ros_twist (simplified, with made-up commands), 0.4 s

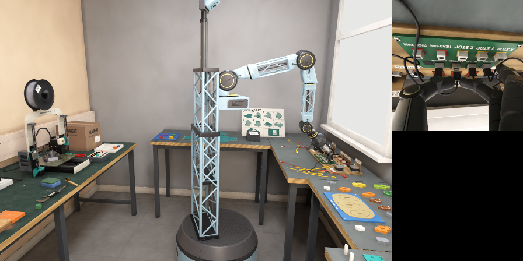R 793 -141 62, 68 -11 -72, 25 97 8, 9, tips 0 -18 159, 30 94 176, 0 14 162, -30 94 176. Base. Camera -506 -1774 635, 19 96 -21, 98 -19 0

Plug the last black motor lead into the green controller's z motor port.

twist: {linear: {x: -0.004, y: -0.002, z: -0.002}, angular: {x: 0.00, y: 0.02, z: 0.00}}
gripper: {position: 0.000}
thumb: {thumb_x: 0.000, thumb_y: 0.000, thumb_z: 0.000}
index: {index_x: 0.000, index_y: 0.000, index_z: 0.000}
middle: {middle_x: 0.000, middle_y: 0.000, middle_z: 0.000}
ring: {ring_x: 0.000, ring_y: 0.000, ring_z: 0.000}
cmd_vel: {linear: {x: 0.000, y: 0.000}, angular: {z: 0.000}}
